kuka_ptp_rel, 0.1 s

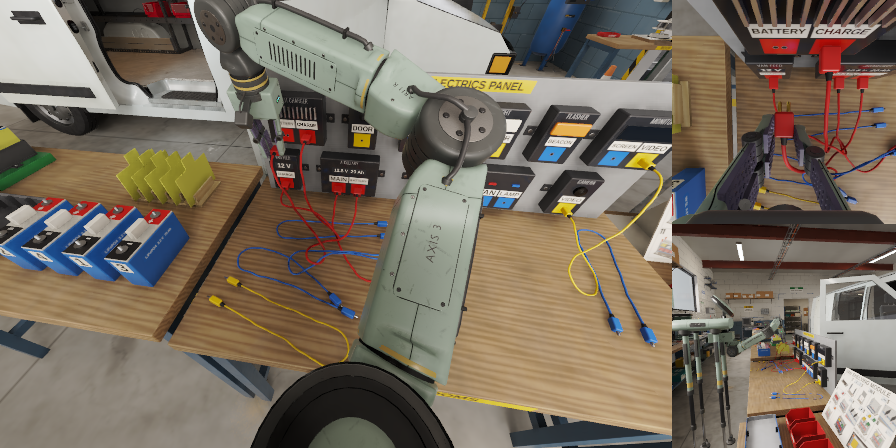R joints 21 116 -76 87 102 -99 69, 737 233 244, 25 -1 -97, -1 -100 1, 22. Torso joints 601. Base. Head 8 46. Camera 235 12 531, 69 10 -72, 15 -99 0

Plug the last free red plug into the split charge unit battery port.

PTP_REL {A1 -0.98, A2 -0.34, A3 -0.79, A4 -2.23, A5 -0.67, A6 0.20, A7 -1.50}
GRIP(0.4)
